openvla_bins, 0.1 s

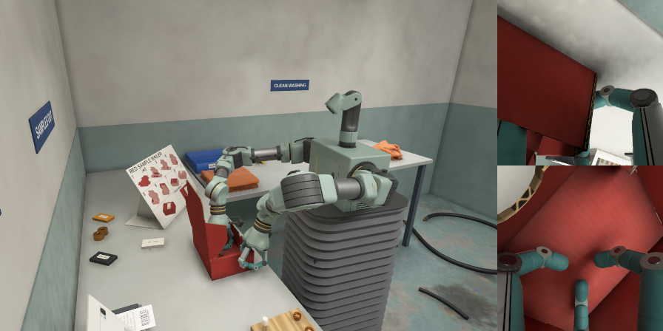R -110 334 1154, 5 100 0, -75 4 -66, 34, tips 0 -24 129, 23 13 132, -20 14 129. L -14 355 1049, -37 92 15, 93 38 2, 11, tips 0 14 128, 17 -7 129, -9 -1 124. Base. Camera 701, 2 -94 -33

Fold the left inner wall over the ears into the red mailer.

128 126 128 128 128 128 69 128 128 128 128 128 128 128 128 128 128 128 128 128 128 128 0 128 129 128 129 128 129 127 128 129 128 128 128
